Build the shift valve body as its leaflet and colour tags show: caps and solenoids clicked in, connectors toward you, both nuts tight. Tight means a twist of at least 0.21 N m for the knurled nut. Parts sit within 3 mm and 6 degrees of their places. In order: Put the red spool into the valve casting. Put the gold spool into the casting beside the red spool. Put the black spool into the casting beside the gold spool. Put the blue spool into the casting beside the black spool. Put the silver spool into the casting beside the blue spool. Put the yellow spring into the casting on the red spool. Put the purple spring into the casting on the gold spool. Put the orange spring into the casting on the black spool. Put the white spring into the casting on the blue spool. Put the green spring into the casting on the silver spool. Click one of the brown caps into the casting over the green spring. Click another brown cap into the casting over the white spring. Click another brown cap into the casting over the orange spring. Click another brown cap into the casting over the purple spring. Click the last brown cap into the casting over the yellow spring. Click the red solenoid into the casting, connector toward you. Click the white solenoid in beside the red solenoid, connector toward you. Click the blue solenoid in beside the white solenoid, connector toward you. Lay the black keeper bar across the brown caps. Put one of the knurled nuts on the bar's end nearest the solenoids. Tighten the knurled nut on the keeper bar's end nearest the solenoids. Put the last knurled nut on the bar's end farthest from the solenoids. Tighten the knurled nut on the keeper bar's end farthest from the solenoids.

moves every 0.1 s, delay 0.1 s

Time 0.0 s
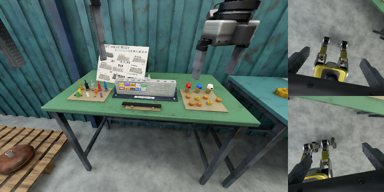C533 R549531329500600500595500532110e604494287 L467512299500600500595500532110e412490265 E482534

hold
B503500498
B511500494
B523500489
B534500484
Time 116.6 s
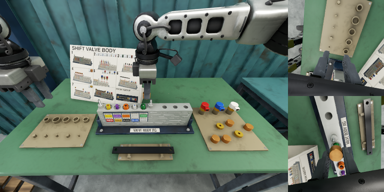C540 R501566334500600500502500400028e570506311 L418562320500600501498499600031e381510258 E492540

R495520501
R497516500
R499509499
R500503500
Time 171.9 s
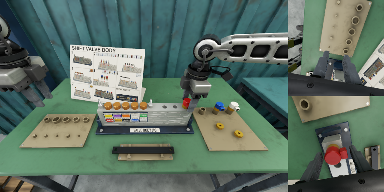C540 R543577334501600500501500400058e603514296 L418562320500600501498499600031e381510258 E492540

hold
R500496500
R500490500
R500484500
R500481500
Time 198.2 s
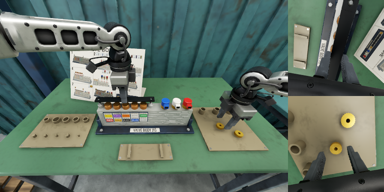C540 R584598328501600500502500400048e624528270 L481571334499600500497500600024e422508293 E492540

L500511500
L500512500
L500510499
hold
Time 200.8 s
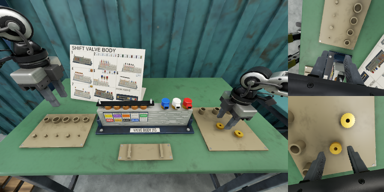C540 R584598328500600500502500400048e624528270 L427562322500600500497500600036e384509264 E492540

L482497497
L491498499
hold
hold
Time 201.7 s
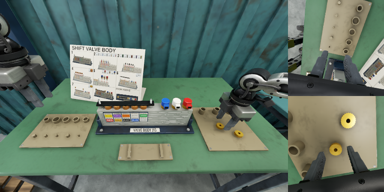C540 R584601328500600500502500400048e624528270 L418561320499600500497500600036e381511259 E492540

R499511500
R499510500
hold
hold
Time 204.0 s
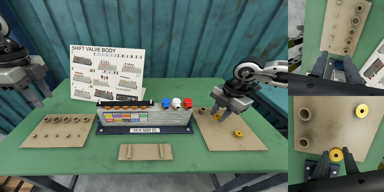C540 R571587329500600500556500417029e619522278 L418561320499600500497500600036e381511259 E492540

R464465504500459500500e482479523
R467469503500464500500
R471476503500470500500
R473484503500474500500
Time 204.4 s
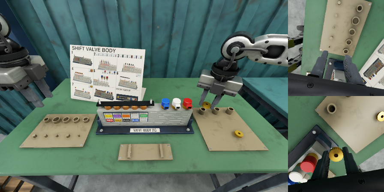C540 R557574330500600500590500457029e614516285 L418561320499600500497500600036e381511259 E492540

R470491503499474500500
R465496503500471500500
R457498504500465500500e470490525
R450498506500460500500e463490528
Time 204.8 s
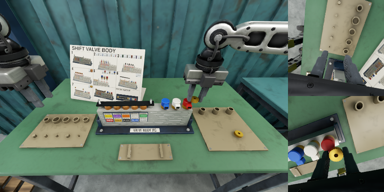C540 R542569332500600500600500504029e602510297 L418561320499600500497500600036e380511259 E492540

R446498506500457500500e458495529
R446498505500457501500e456497526
R450498505500464501500
R457498504501474501500
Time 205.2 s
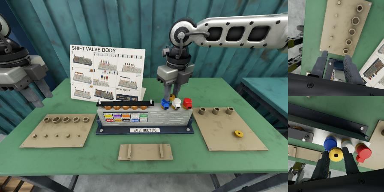C540 R521568334501600499583500556029e587509306 L418561320499600500497500600036e381511259 E492540

R468499503501486500500
R479499502
R490499501
R497500500500500501500
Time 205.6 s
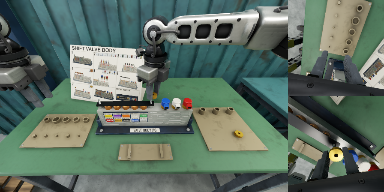C540 R506567335501600500566499575029e574509311 L418561320499600500497500600036e381511259 E492540

hold
hold
R500504500
R499509500
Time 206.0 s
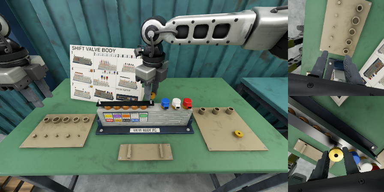C540 R506567335500600500566500575029e574509311 L418561320499600500497500600036e380511259 E492540

R499510500
R500509500
R500510500
R500511500
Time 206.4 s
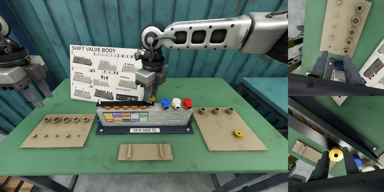C540 R506571335500600500566500575029e574511312 L418561320499600500497500600036e380511259 E492540

R500507500
hold
R500505501499500500500
hold
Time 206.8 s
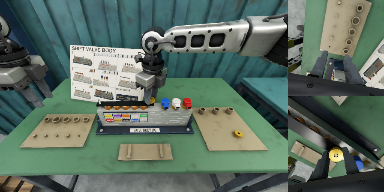C540 R506573335500600500566500575029e574512312 L418561320499600500497500600036e380511259 E492540

hold
R500505501500522500500e499496499
R500505501500544500500e497494499
R500505500500552500500e498494499
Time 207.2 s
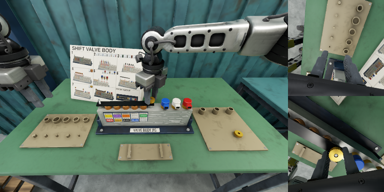C540 R506573335500600500575500566029e574511312 L418561320499600500497500600036e380511259 E492540

R500505500499553500500e498494499
R500505500499553500500
R500505500500553500500
R499505500500553500500
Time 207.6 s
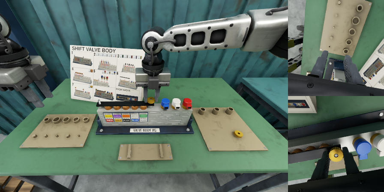C540 R506573335500600500599500485029e573507311 L418561320499600500497500600036e380511259 E492540

R499505500499554500500e496492498
R499504500499554500500
R499504500500553500500
R499504501500553500500
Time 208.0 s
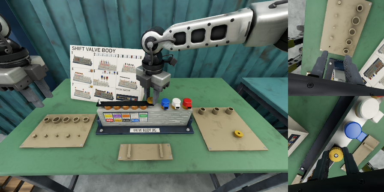C540 R506573335500600500567500425029e572504310 L418561320499600500497500600036e380511259 E492540

R499504501500553500500e494490497
R499504501500553500500
R498504501500554500500
R498504501500554500500
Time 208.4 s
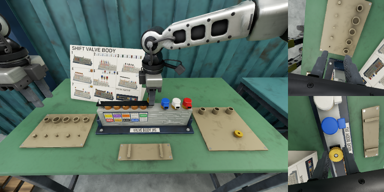C540 R506573335500600500495500400029e571500309 L418561320499600500497500600036e380511259 E492540

R499504501500553500500
R499504502500553500500e492488496
R499504502500553500500
R499504502500553500500
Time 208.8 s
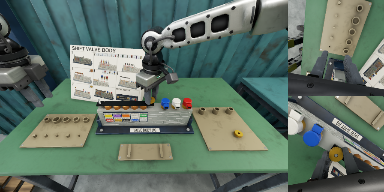C540 R506573335500600499426500433029e569496307 L418561320499600500497500600036e380511259 E492540

R499504502500554499500
R499504502500554499500e494495498
R499503502500553500500e497499499
R499503502501553500500e499501501 Le501497499
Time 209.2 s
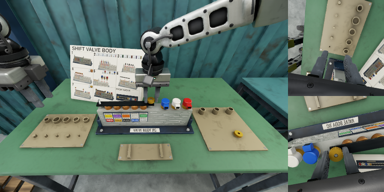C540 R506573335500600499400500505029e566492305 L418561320499600500497500600036e380511259 E492540

R500503502501553499500
R500503502500554500500e499501501
R500503502500550500500e501503502
R500503502500531500500
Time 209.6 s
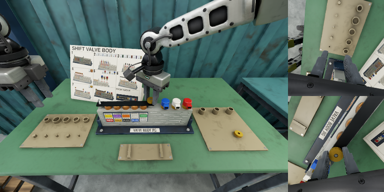C540 R506573335500600500433500574029e566491305 L418561320499600500497500600036e381510259 E492540

R500503502500512500500
hold
hold
R500503502500500500515
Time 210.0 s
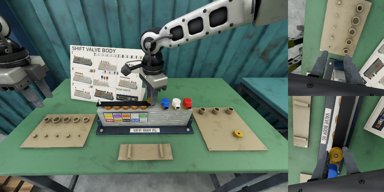C540 R506574335500600500456500590029e566492305 L418561320499600500497500600036e381510259 E492540

R500503502500500500511
hold
hold
R500500499500497500500
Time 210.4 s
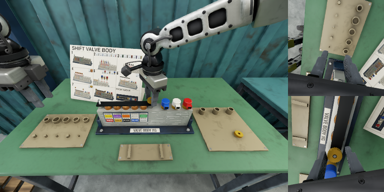C540 R506574335500600500456500590040e565492305 L418561320499600500497500600036e381510258 E492540

R500500500500479500500
R500500500500459500500
R500500500500449500500
R500500500500447500500
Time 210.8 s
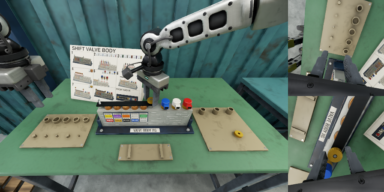C540 R506574335500600500431500572040e567494306 L418561320499600500497500600036e381510258 E492540

R500500500500447500500
R500500500500448500500
R500500500500448500500
R500501500500448501500
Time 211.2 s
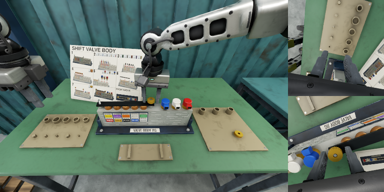C540 R506574335501600500400501492040e570501309 L418561320499600500497500600036e381510258 E492540

R500501500500447500500e504508502
R500500500500447500500
R500499500500448500500
R501500500500448500500 L500500500
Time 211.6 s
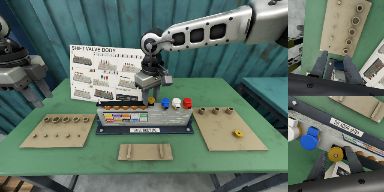C540 R506574335500600500428500430040e571503310 L418561320499600500497500600036e381510258 E492540

R500501500500447500500
R499501500499447500500e501506502
R500500500499448500500
R500500500500448500500
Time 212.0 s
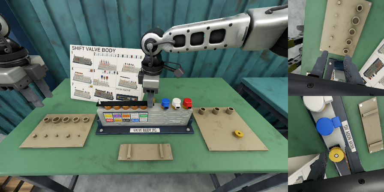C540 R506574335500600500498500400040e573507311 L418561320499600500497500600036e381510258 E492540

R500500500500447500500
R500500500500447500500
R500500500500448501500e502505501
R501500500500448500500
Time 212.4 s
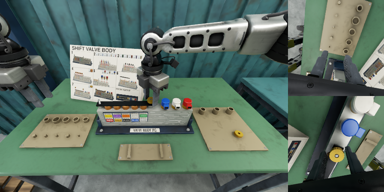C540 R506574335500600500569500428040e573511312 L418561320499600500497500600036e381510258 E492540

R500500500500447500500
R500500500500447500500
R500500500500448500500
R500500500500448500500e499503501
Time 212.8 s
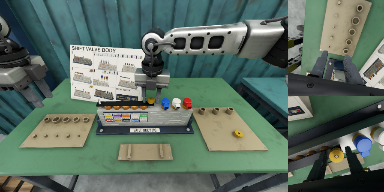C540 R506574335500600500600500508040e574514312 L418561320499600500497500600036e381510258 E492540

R499500500500447500500
R500500500500451500500
R500501500500469500500
hold
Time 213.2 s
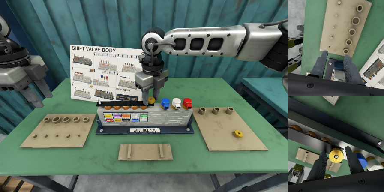C540 R506574335500600500573500568040e575516313 L418561320499600500497500600036e381510258 E492540

hold
R500500500500500500460
hold
hold
